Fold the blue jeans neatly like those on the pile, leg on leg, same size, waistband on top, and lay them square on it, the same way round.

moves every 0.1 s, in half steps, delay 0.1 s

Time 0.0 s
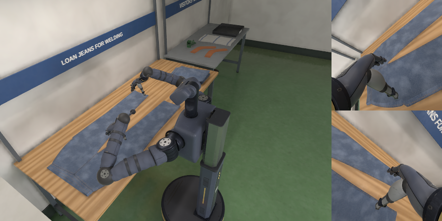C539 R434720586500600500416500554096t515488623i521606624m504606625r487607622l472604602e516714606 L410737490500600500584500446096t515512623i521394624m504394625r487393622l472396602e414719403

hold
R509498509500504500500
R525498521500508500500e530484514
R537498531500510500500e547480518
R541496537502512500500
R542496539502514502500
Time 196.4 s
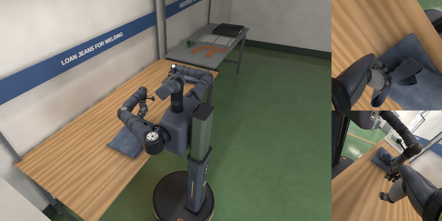C539 R490752627486597478448475418046t515516624i521577625m504577626r488578622l473579609e570712615 L435771568459565435465424445003t514471623i522453624m503452625r487451622l471449610e420713513

L503502504502500498500t500515502i499473501m500475502r500474500l501476500
L505502505504500497500t500519502i499476498m502483499r501485499l502484499
L503502506t500509501i500487499m501490499r501492499l502492499
L503502504504500497500t500502500i500497500m501496499l501496499
L503502504
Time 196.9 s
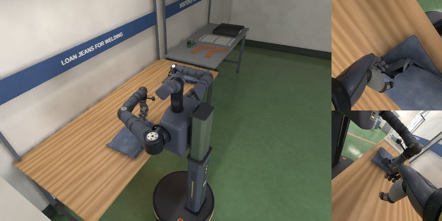C539 R490752627486597478448475418046t515516624i521577625m504577626r488578622l473579609e570712615 L436771570460567437464426444047t515484625i521422625m504423625r487423622l472422610e420713513

L503504504504500497500
L505504505
L503502504502500500500
L503500504502500500500
L503500506504500497500
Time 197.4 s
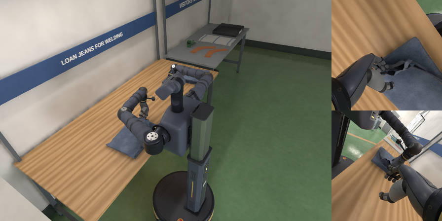C539 R490752627486597478448474418046t515516624i521577625m504577626r488578622l473579609e570712615 L437772571461569439463428442046t515484625i521423626m504423625r487422622l472420609e421714513

L505502507505500495500
L505502509507500495500
L508500511508500497500
L510500511508500497500e500494502
L510500513507500495500
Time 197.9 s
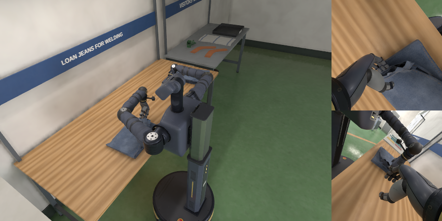C539 R490752627486597478448475418046t515516624i521577625m504577626r488578622l473579609e570713615 L439773574463574443461432438046t515484625i521423626m504423625r487422622l472420609e420714513

L508500513509500495500
L508502515509500493500
L508502513509500493500
L510502513509500495500
L510500513508500497500
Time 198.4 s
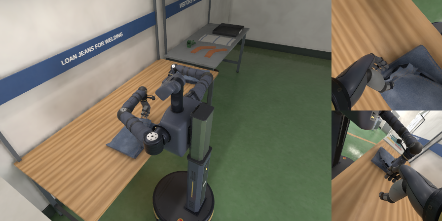C539 R490752627486597479448475418046t515516624i521577625m504577626r488578622l473579609e570713615 L442773578468580449457440433046t515484625i521423626m504423625r487422622l472420609e420715513

L508500511507500495500
L506500511507500495500
L505502507506500497500
hold
L502500502
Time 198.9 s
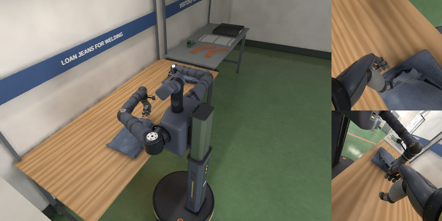C539 R490752627486597478448475418046t515516624i521577625m504577626r488578622l473579609e570713615 L444774581470584454455445429046t515484625i521423626m504423625r487422622l472420609e420716513

hold
hold
Rt500496500i500504500m500504500r500504500l500504500 L500476500504500497500t500503500i500497500m500497500r500497500l500497500
Rt500488500i500512500m500512500r500512500l500510500 L500452502509500493500t500511500i500488500m500489500r500489500l500489499
Rt500481500i500519500m500519500r500517500l500515497 L500444502511500492500t500519500i500481500m500481500r500483500l500483497
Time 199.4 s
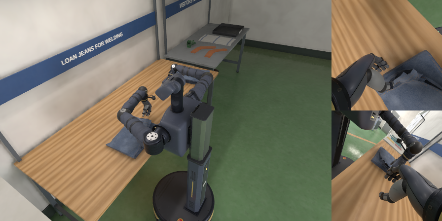C539 R490752627486597478448474418050t515514625i521580626m504580626r488580622l473582610e570713615 L444770581472585456454447428049t515485625i521421626m504421625r487420622l472418609e418714512

Rr500515500 L500450498511500492500r500484499
Rl500507497 L497458492511500492500i500492499r500491499
Rr500503500 L492464487513500492500e468484470
L485468476513500492500e458480455
L479470462513500490500e450486442
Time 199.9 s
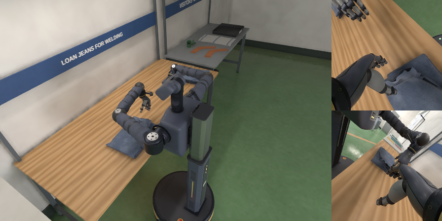C539 R490752627486597478448474418085t515497624i521597626m504597626r487597622l473595607e570712615 L443759580478591466451459423085t515503625i521403625m504403625r487403621l472403606e410709504

L471472447515500490500e442496427
L463474436515500490500e440502415
L456476427515498490500
R500500498 L453478418515500488500
R490500489498500500500 L452480414515500488500
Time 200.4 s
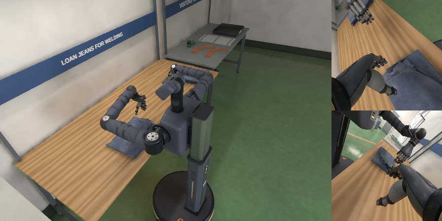C539 R490752627486597478448474418085t515497624i521597626m504597626r487597622l473595607e570713615 L434752565486597480448475418085t515503625i521403625m504403625r487403621l472403606e395711480

R481504478 L452486412515500490500
R474506471496500503500 L452492416515500490500
R472508469 L455496421517500488500
R471508468496500503500 L458500425517500488500e493524386
R469508466496500503500 L460502429515500490500
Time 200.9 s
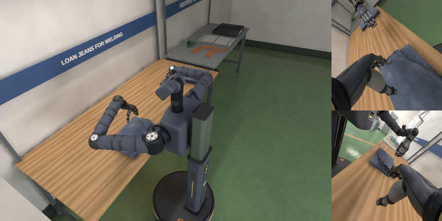C539 R484753621485596476448472419085t515497624i521597626m504597626r487597622l473595607e569714616 L422749543497600495447494416085t515503625i521403625m504403625r487403621l472403606e388718449

R469508462495500505500 L460502431515500490500
R468508460495500505500 L462506430515500488500
R468510458494500503500 L462508430517500488500
R466510458496500503500 L462510430515500490500
R466510458496500503500e487502508 L463512432515500490500
